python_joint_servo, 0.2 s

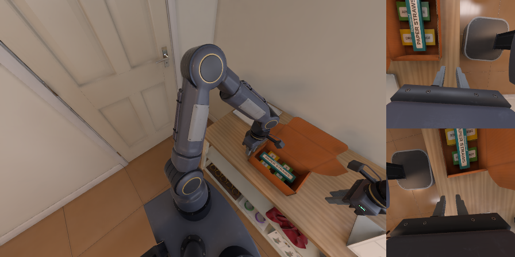R joints -18 28 -11 93 -8 61 -77, 480 -147 203, 0 13 -99, 100 0 0, 24. L joints 1 24 11 112 -23 48 -65, 410 154 148, 0 -13 -99, -100 0 0, 26. Torso joints 471. Base. Head 57 53. Camera 12 61 726, 32 50 -80, 84 -54 0
right.servo_j([-0.321, 0.497, -0.190, 1.630, -0.144, 1.062, -1.344])
right.gripper.move(0.024)
left.servo_j([0.009, 0.417, 0.186, 1.962, -0.394, 0.846, -1.135])
left.gripper.move(0.026)
torso.move(0.471)
base.move(0.000, 0.000, 0.000)
head.move(0.997, 0.929)

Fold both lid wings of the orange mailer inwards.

right.servo_j([-0.321, 0.496, -0.190, 1.631, -0.144, 1.061, -1.343])
base.move(0.001, -0.012, 0.059)
head.move(0.996, 0.928)
